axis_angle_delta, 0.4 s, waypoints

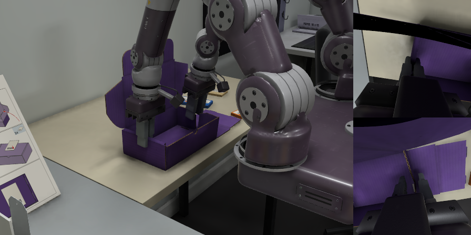R 443 -107 63, 21 -2 -98, -4 -100 2, 30. L 436 119 64, 6 4 -100, -2 -100 -4, 9. Base. Camera -216 809 543, 57 -72 -40, -79 -62 -1

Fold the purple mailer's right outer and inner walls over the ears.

right position: -1.0 -2.4 3.7; rotation: 0.51 0.85 0.14 11.8; gripper: 1.0
left position: 0.0 0.0 -0.2; rotation: 0.91 0.30 -0.28 0.5; gripper: 0.7
base: 0.0 0.0 0.0
